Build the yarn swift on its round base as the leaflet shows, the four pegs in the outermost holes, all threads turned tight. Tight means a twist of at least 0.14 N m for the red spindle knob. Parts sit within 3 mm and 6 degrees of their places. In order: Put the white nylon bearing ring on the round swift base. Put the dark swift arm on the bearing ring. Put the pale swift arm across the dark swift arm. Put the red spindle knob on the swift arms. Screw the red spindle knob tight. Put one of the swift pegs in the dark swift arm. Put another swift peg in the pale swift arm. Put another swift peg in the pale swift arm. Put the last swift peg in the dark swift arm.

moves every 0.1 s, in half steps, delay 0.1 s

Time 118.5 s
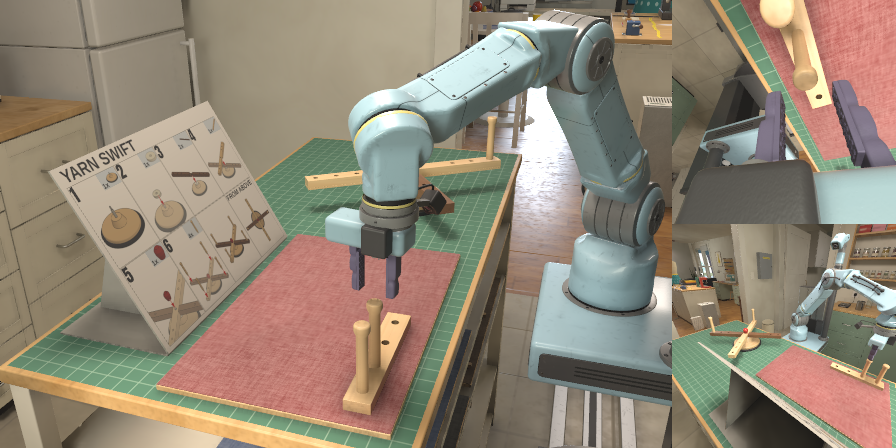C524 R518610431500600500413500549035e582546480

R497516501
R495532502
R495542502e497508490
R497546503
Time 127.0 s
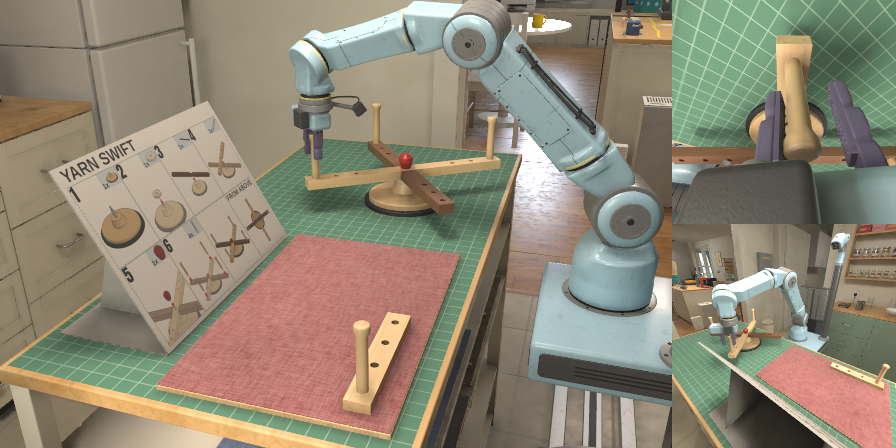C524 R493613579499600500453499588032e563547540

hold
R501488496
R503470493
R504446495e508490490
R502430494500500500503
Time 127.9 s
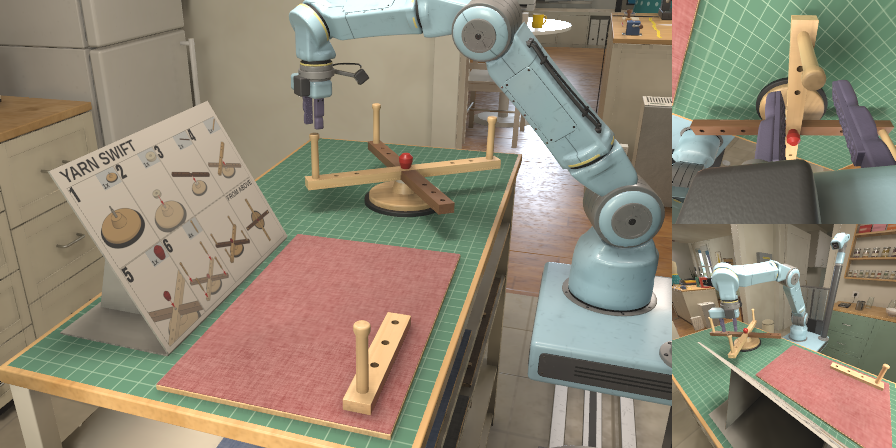C524 R494595574499600500451499587035e567543536

R514500394500490500500
R515502392500490500500
R514502394500488500500
R514502394500488500500
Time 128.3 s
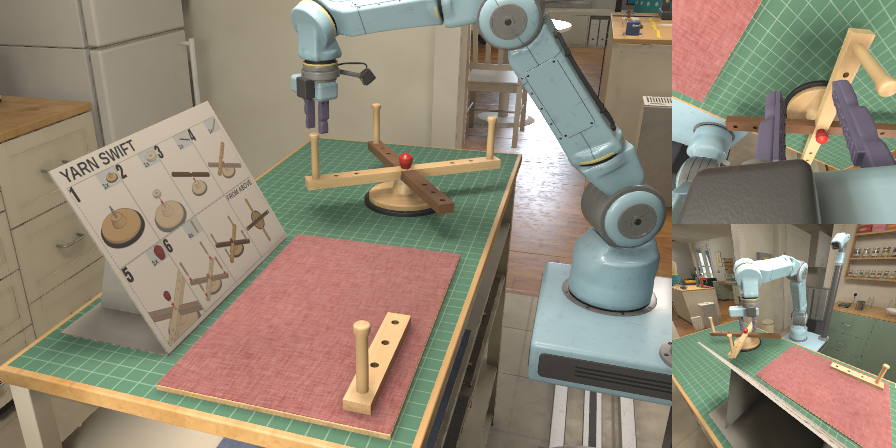C524 R497593551499600501445499583035e575537526

R513506396500488500500
R514508394501488498500
R514508394501490498500
R514510394498490499500e515498461
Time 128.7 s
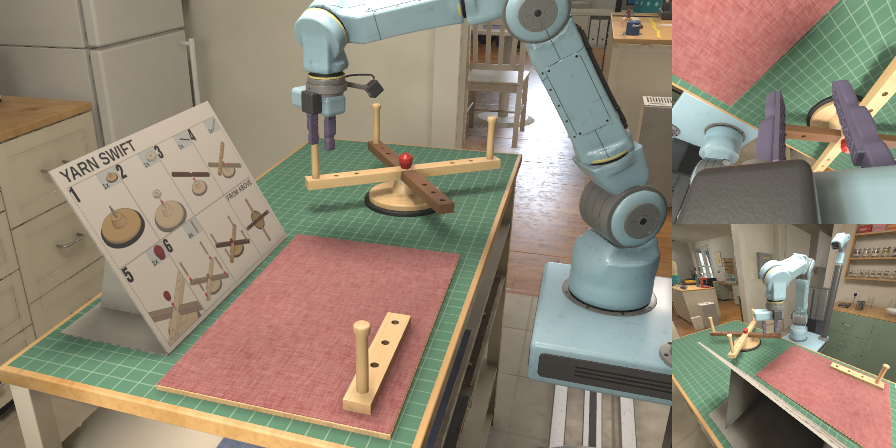C524 R500594528499600501437499578035e580534518

R513510396498488499500
R514510394500488500500
R515510392500490500500
R515510392498490499500
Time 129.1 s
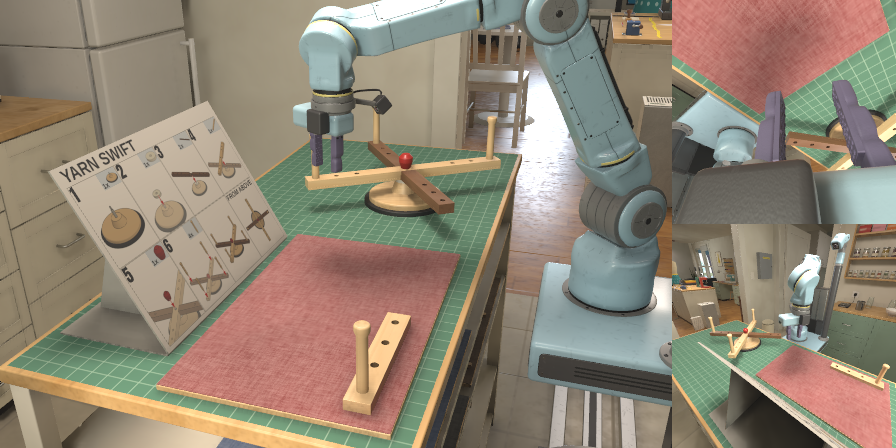C524 R503596505500600501431499572035e583534510

R513510396498488499500
R513512396500488500500
R514512394500490500500
R515510392500490500500
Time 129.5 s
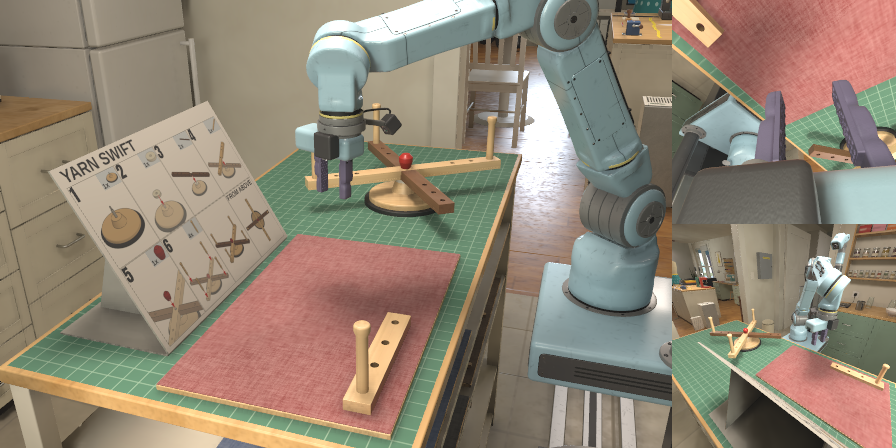C524 R505598481500600500425500566035e583535502

R515512396500490500500
R516512394498488499500e493524448
R515516392498488499500
R514518394500488500500
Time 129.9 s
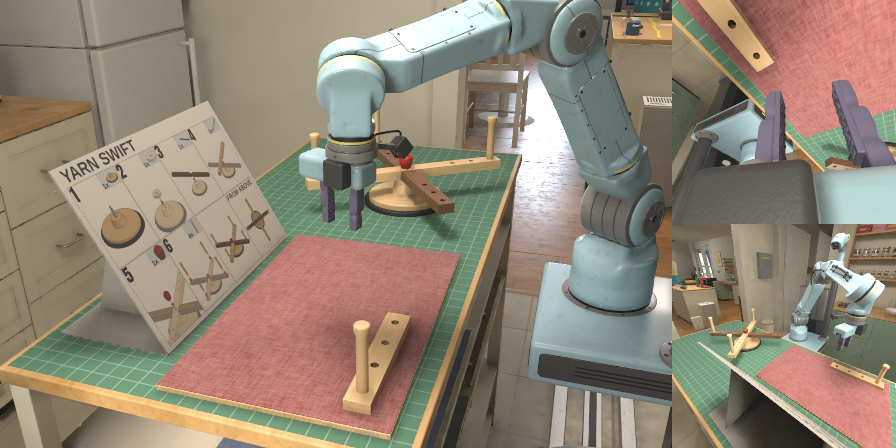C524 R508601458500600500420500560035e581540492

R513520396500490500500
R513522396498490499500
R513526402498490499500
R514530411500490500500
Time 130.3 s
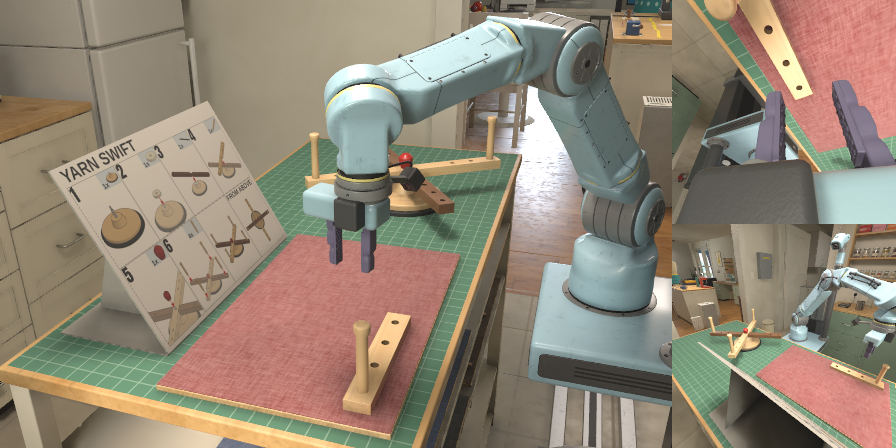C524 R511605435500600500415500553035e578548480

R510526431500492500500
R506516453
R502506477499498502500
hold
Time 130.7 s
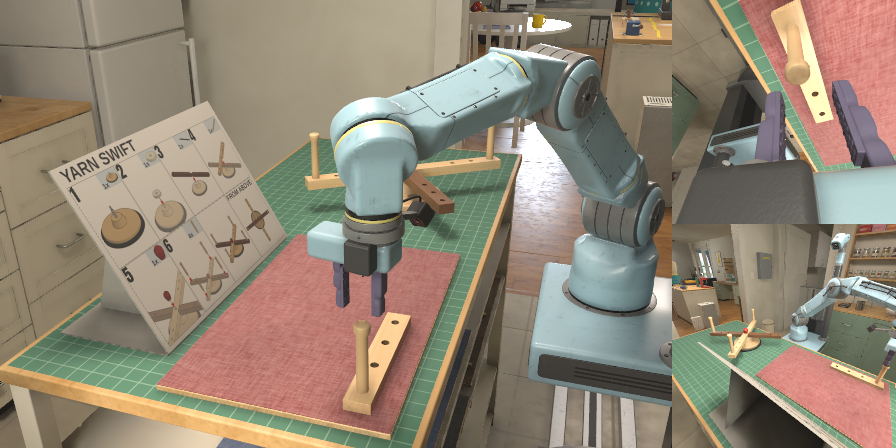C524 R513610419501600500412500548035e576556471

hold
hold
hold
R500500500
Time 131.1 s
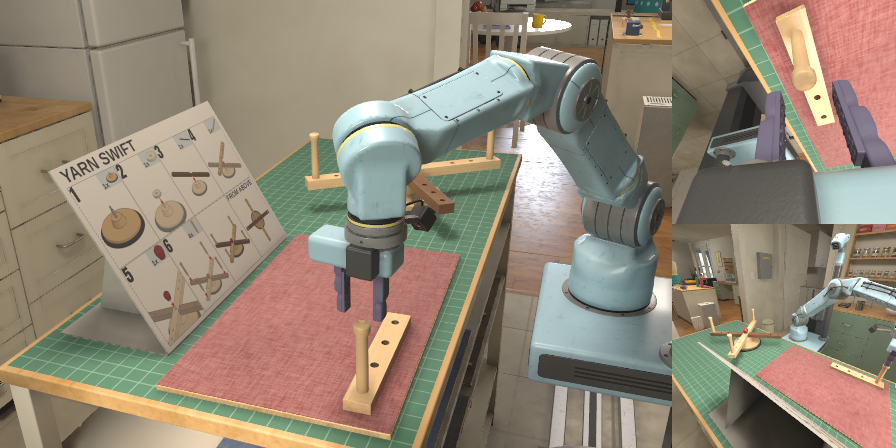C524 R513610418500600500412500548035e576556470

R498510499
R497524501
R497538503
R497544503
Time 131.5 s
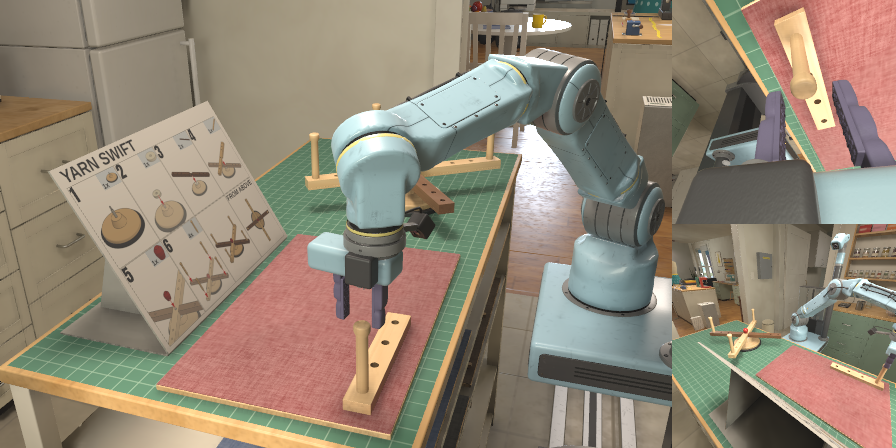C524 R513614419500600500412500548035e576557470

R497546501
R498546499
R497538501
R495526502
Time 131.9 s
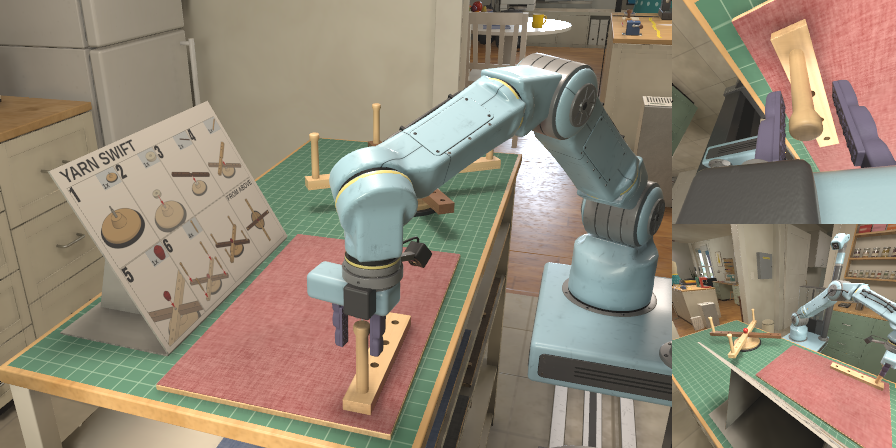C524 R512624419500600500412500548035e574558470

R495512502
R497504501
hold
R500500500500500500465
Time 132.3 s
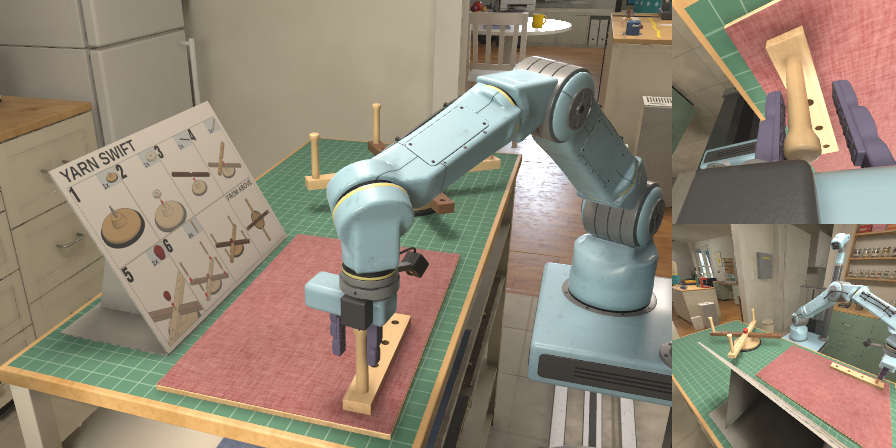C524 R512626419500600500412500548035e573559470

hold
hold
hold
hold
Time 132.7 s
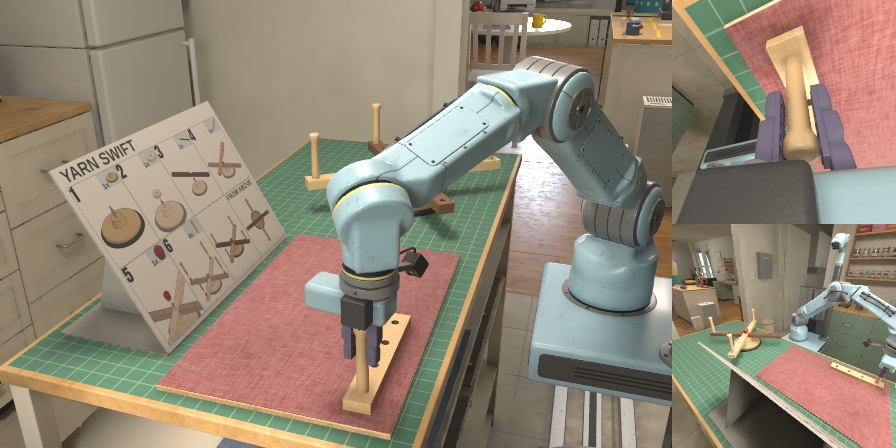C524 R512626419500600500412500548020e573559470

hold
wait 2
R500484500
R500468500
R501450503
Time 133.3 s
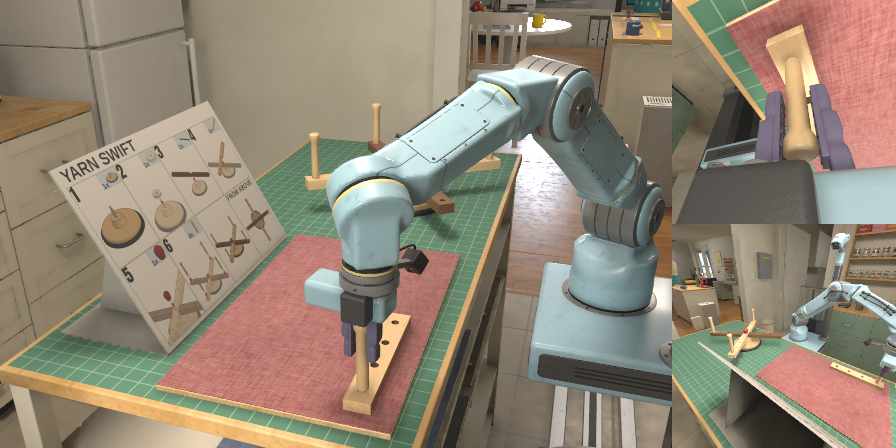C524 R512625419500600500412500548019e574559470

R499442502
R500444500
R500454500
R500474500
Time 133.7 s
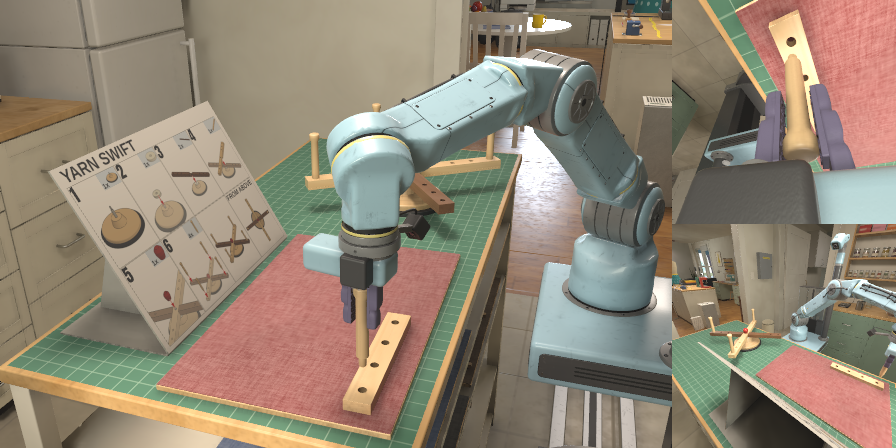C524 R512613419500600500412500548019e574557471

hold
hold
hold
R506496517498502499500
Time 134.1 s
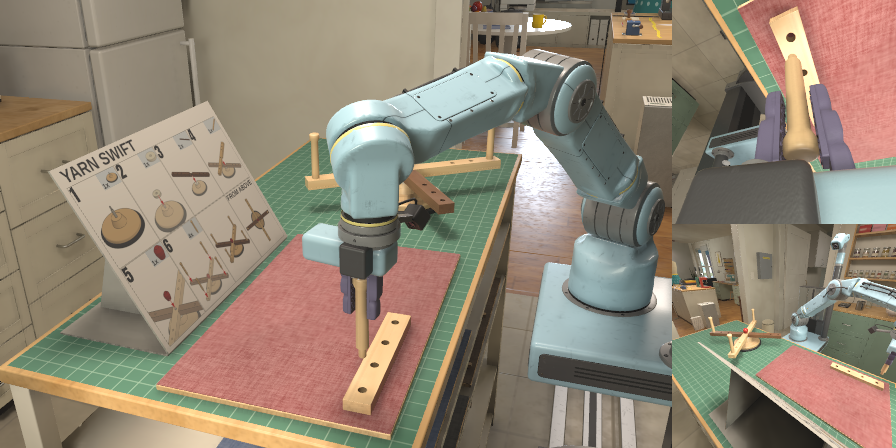C524 R512610419500600500412500548019e574557471

R512492539500504500500
R520486564500506500500e537444538
R527484579500508500500
R531482592500510500500
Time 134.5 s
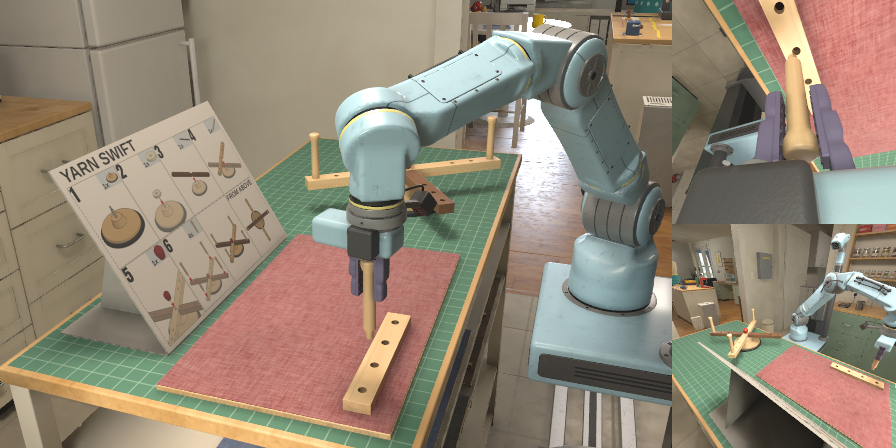C524 R515608429500600500414500551019e579550476

R531484596502510501500
R533486597503510499500
R534486599501510498500
R532488599500510500500
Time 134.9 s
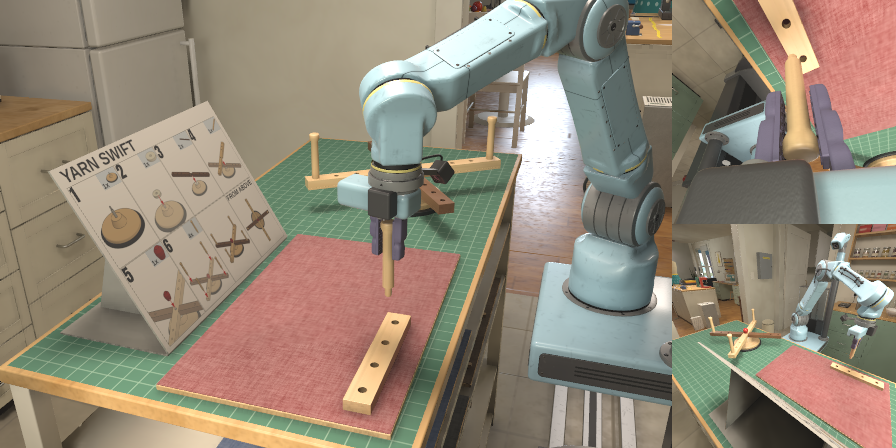C524 R522605451500600500418500558019e589536490

R533490597502510501500
R533492597502510501500
R531494596500510500500
R530494598500510500500
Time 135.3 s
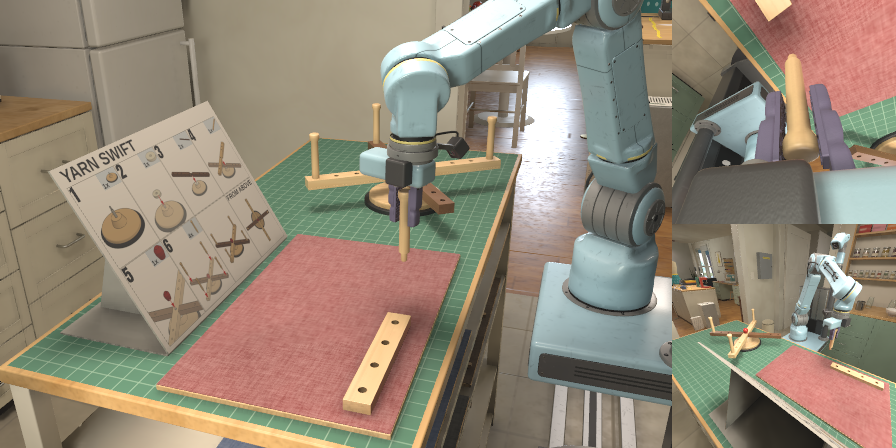C524 R530603472499600500423499564019e599528503

R532494599500510500500
R532494599501510498500
R532494599503510499500
R532496599502510501500
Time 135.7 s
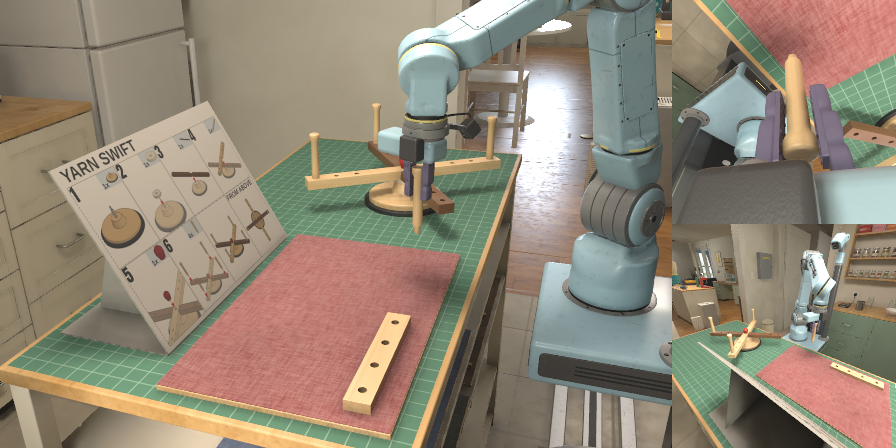C524 R537602494500600500428500570019e609523515

R534496599500510500500
R532496599500510500500
R532498599502510501500
R533502597502510501500
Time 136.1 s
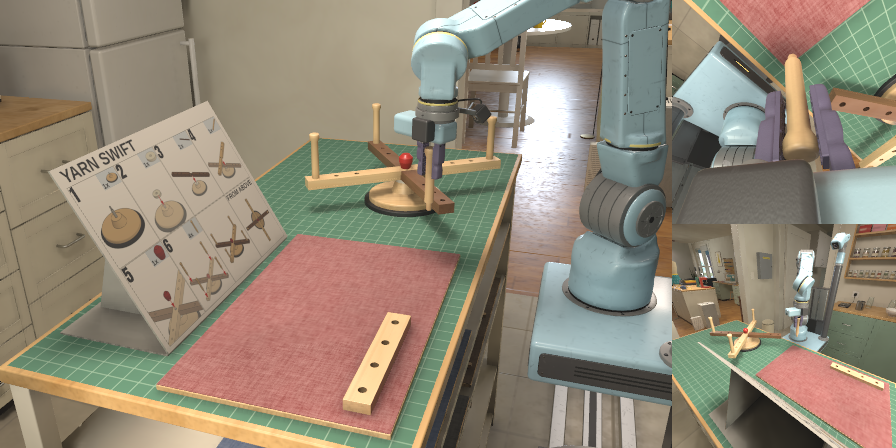C524 R545602516499600500434500575019e619521524

R530506598501510498500
R530510593501510498500
R528516586500510500500
R522514565502508501500
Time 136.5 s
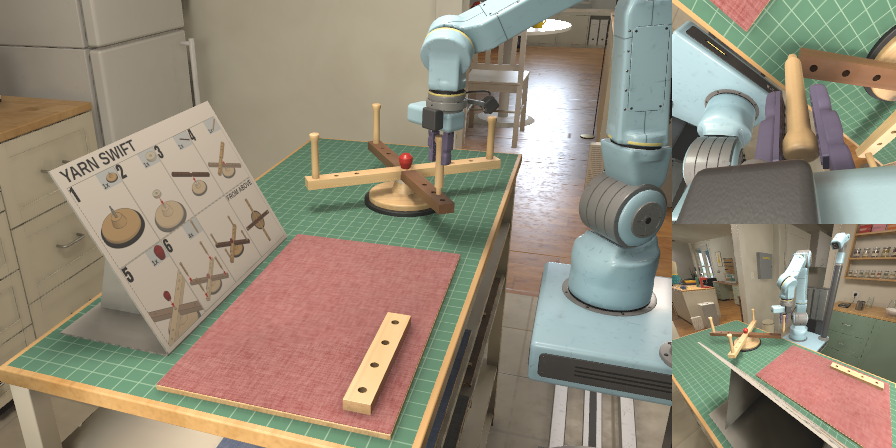C524 R551603534500600500439500579019e626521529

R513510544
R506506522500502500500
hold
hold
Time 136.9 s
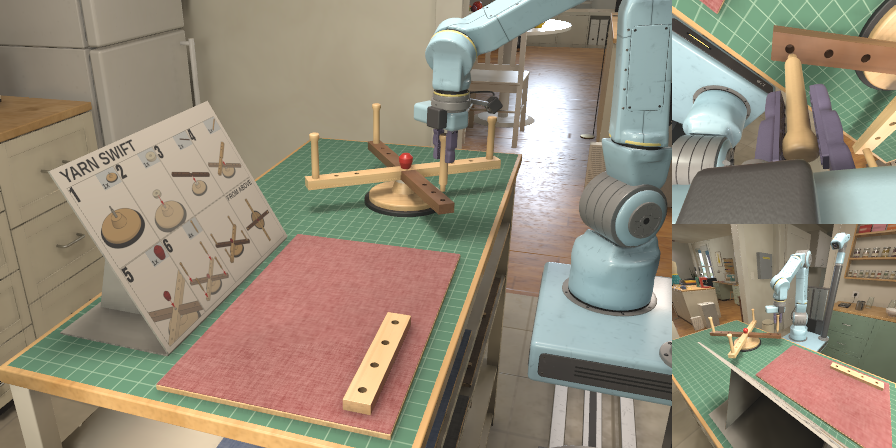C524 R555605544499600500442500582019e628521530

hold
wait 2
R501504498
R499508497
R499510497
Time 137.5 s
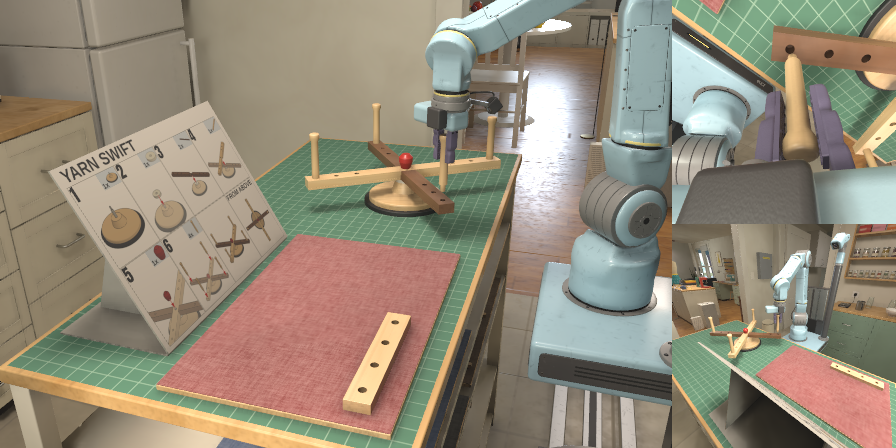C524 R555605544499600500442499582019e627521530

R500512500
R500510500
R500510500
R501510498501500498500
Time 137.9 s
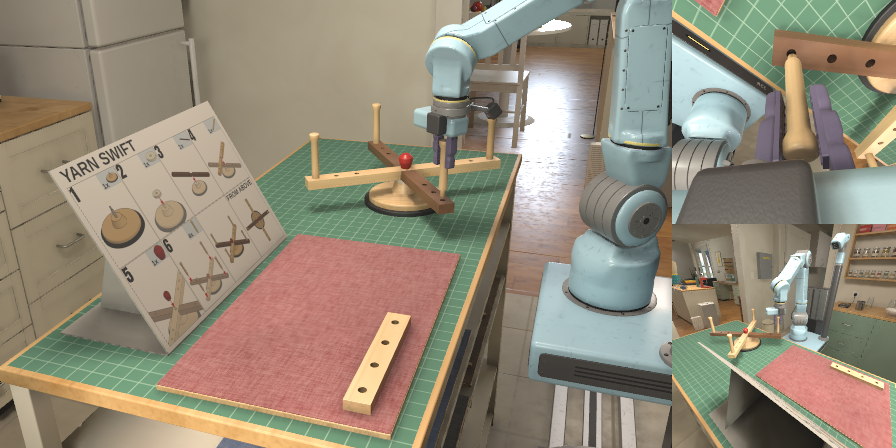C524 R554608544499600500442499582019e626521530

R500512500
R500512500
R500512500
R500510500
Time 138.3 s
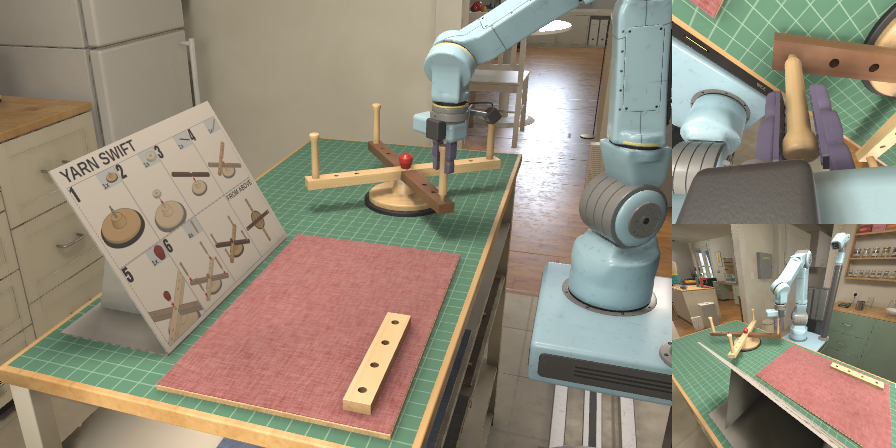C524 R554611544500600500442500582019e624521529

R500510500
R500510500
R500510500
R500506500
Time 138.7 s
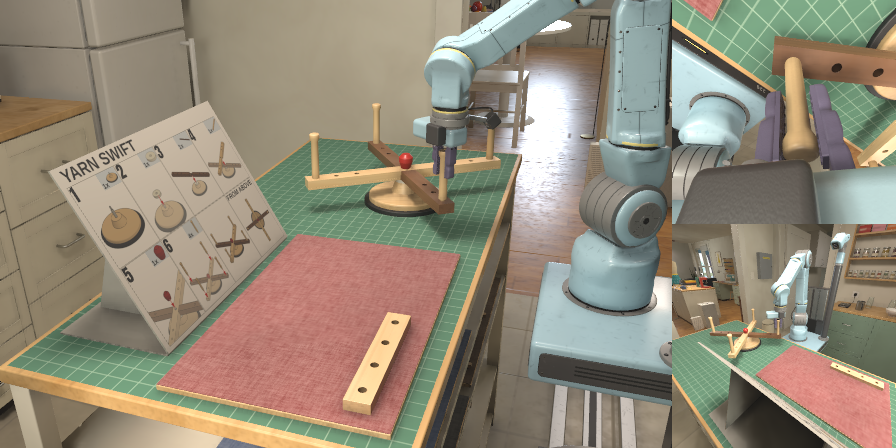C524 R554613544500600500442500582019e623521529

hold
hold
R500500500500500500513
hold
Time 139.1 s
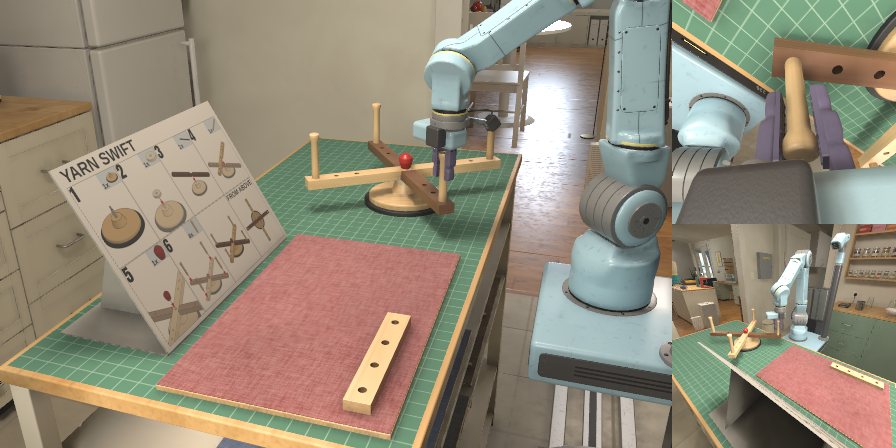C524 R554614544500600500442500582019e623521529

hold
hold
hold
hold
R501490496
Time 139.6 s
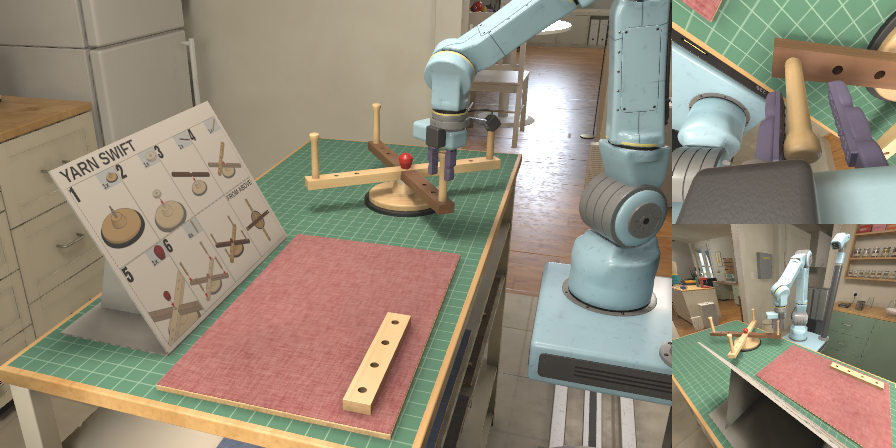C524 R555614544500600500442500582032e623521529

R505476493
R504458495
R501442498e534502518
R500424500e538502519
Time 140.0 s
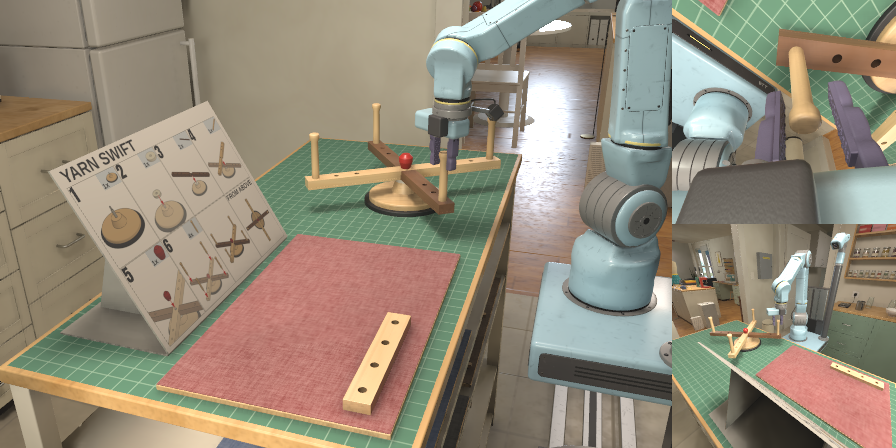C524 R555607543500600500443500582032e626521529

R500412500
R502410501
R500422500
R500440500
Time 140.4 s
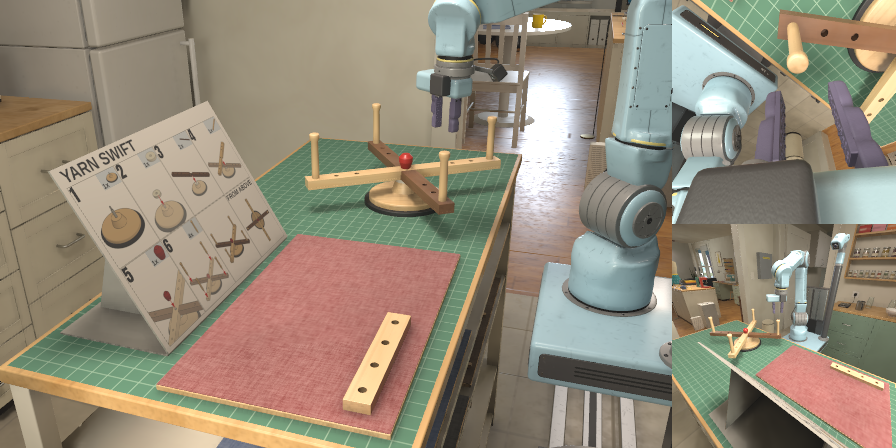C524 R555588543500600500442499582032e634521533

R498460499
R498480499
R501494498
hold
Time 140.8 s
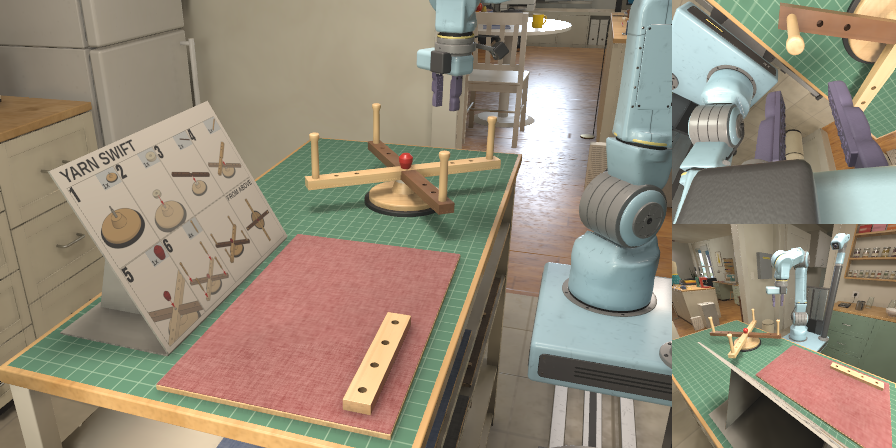C524 R555581543500600500442500582032e635521533

hold
hold
hold
hold
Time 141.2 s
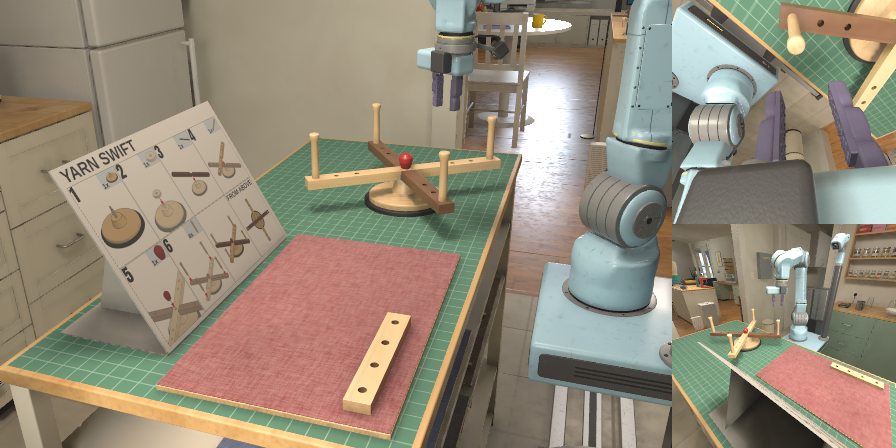C524 R555581543500600500442500582032e635521533

hold
hold
hold
hold
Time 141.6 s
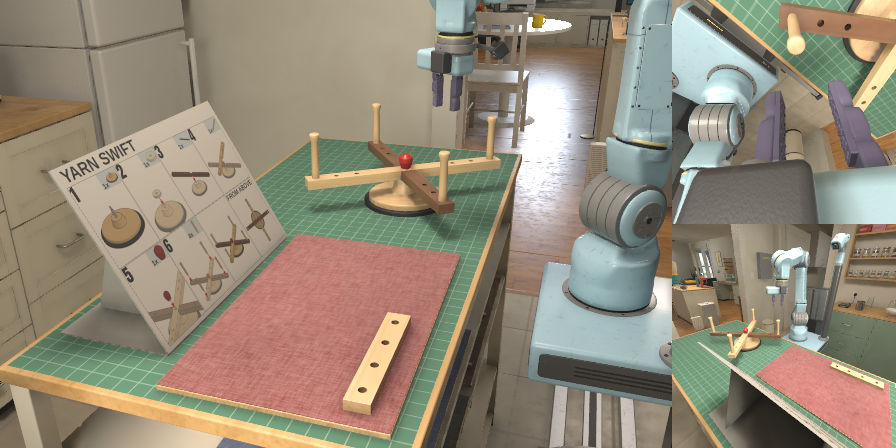C524 R555581543500600500442500582032e635521533

done
